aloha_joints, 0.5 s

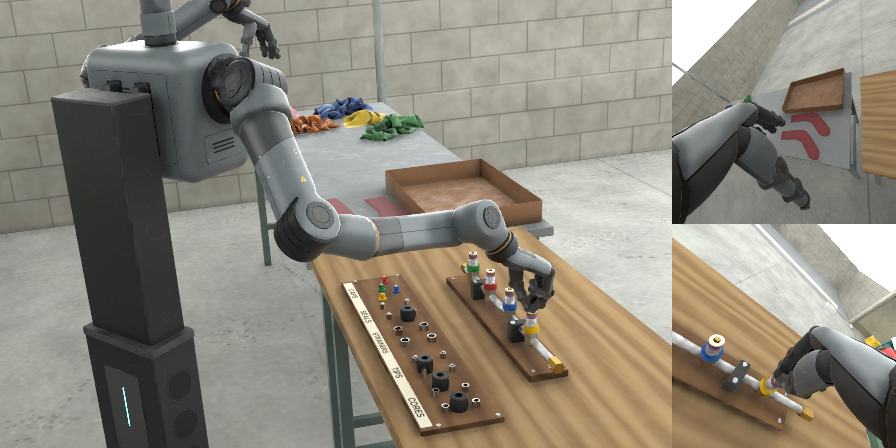R joints -27 39 14 97 18 -48 41, 361 -621 110, 1 -2 -100, 72 -69 2, 0, tips 15 41 123, 24 48 124, 6 48 123, -13 42 58. L joints 48 67 -19 123 63 -97 51, 559 233 530, 0 0 -100, -100 0 0, 96, tips 17 13 122, 29 -106 123, 6 -107 125, -18 -107 121. Torso joints 875. Base. Camera -1036 -1279 841, 73 59 -34, 61 -79 -7
[0.839, 1.161, -0.340, 2.153, 1.103, -1.701, 0.896, 1.00, 0.017, 0.013, 0.122, 0.029, -0.106, 0.123, 0.006, -0.107, 0.125, -0.018, -0.107, 0.121, -0.464, 0.674, 0.237, 1.695, 0.317, -0.833, 0.723, 0.00, 0.015, 0.041, 0.123, 0.024, 0.048, 0.124, 0.006, 0.048, 0.123, -0.013, 0.042, 0.058, 0.875, 0.000, 0.000, 0.000]

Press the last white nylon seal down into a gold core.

[0.837, 1.163, -0.335, 2.154, 1.106, -1.702, 0.894, 1.00, 0.017, 0.013, 0.122, 0.029, -0.106, 0.123, 0.006, -0.107, 0.125, -0.018, -0.107, 0.121, -0.485, 0.690, 0.255, 1.748, 0.346, -0.889, 0.724, 0.00, 0.017, 0.044, 0.123, 0.024, 0.049, 0.124, 0.006, 0.050, 0.124, -0.013, 0.041, 0.061, 0.875, 0.000, 0.000, 0.000]
